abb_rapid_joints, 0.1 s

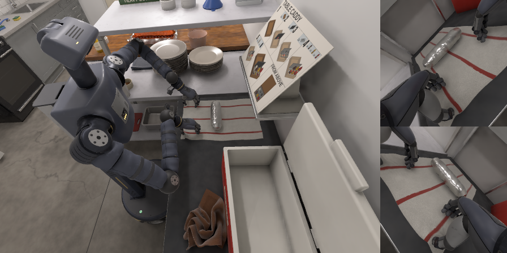R joints 40 15 -78 117 7 -95 70, 399 50 15, 1 1 -100, 98 21 1, 62, tips 15 5 124, 21 82 125, 4 82 125, -12 83 122, -27 85 109. L joints 54 77 -86 125 36 -39 46, 428 270 15, 1 0 -100, -92 39 -1, 57, tips 15 -10 124, 21 -82 125, 4 -82 125, -12 -83 121, -28 -85 109. Torso joints 760. Base. Camera 407 -580 848, 0 62 -78, 99 -11 -9
T_ROB_R: MoveAbsJ [39.8,14.7,-77.6,116.6,7.5,-95.2,70.2], vmax, fine, tool0;
T_ROB_R: g_MoveTo 61.5;
T_ROB_R: Set_thumb [15.1,5.5,124.1];
T_ROB_R: Set_index [20.9,82.2,125.4];
T_ROB_R: Set_middle [3.7,81.7,125.0];
T_ROB_R: Set_ring [-12.3,82.6,121.8];
T_ROB_R: Set_little [-27.4,85.1,109.4];
T_ROB_L: MoveAbsJ [53.5,76.7,-85.8,124.7,36.3,-39.4,46.2], vmax, fine, tool0;
T_ROB_L: g_MoveTo 56.5;
T_ROB_L: Set_thumb [15.1,-10.4,123.8];
T_ROB_L: Set_index [21.2,-82.1,125.2];
T_ROB_L: Set_middle [3.8,-81.8,125.1];
T_ROB_L: Set_ring [-12.2,-83.0,121.3];
T_ROB_L: Set_little [-27.6,-84.9,109.1];
Set_torso [760.3];
Set_base [0.0,0.0,0.0];

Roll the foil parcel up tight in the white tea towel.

T_ROB_R: MoveAbsJ [39.7,14.7,-77.8,116.7,7.1,-95.2,70.3], vmax, fine, tool0;
T_ROB_R: g_MoveTo 65.3;
T_ROB_R: Set_thumb [14.8,4.3,124.0];
T_ROB_R: Set_index [20.9,82.4,125.4];
T_ROB_R: Set_middle [3.7,82.0,125.0];
T_ROB_R: Set_ring [-12.2,82.8,121.8];
T_ROB_R: Set_little [-27.1,84.7,109.1];
T_ROB_L: MoveAbsJ [53.3,77.0,-85.8,124.9,35.7,-39.0,46.7], vmax, fine, tool0;
T_ROB_L: g_MoveTo 58.0;
T_ROB_L: Set_thumb [15.7,-8.8,124.3];
T_ROB_L: Set_index [21.1,-82.6,125.2];
T_ROB_L: Set_middle [3.8,-82.1,125.2];
T_ROB_L: Set_ring [-12.1,-82.8,121.3];
T_ROB_L: Set_little [-27.5,-84.2,109.5];
Set_base [0.1,0.0,0.0];
